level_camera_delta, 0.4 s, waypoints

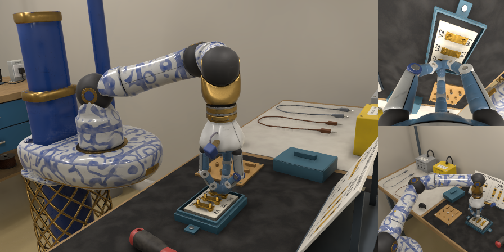R 54 353 672, 0 100 -1, -67 1 74, 0, tips 0 -6 144, 6 4 145, -6 4 145. Base. Camera 402, -2 31 95, 100 5 0

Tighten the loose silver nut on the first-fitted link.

R501506501500524500500t500504499i491494494m507495496 B500500500
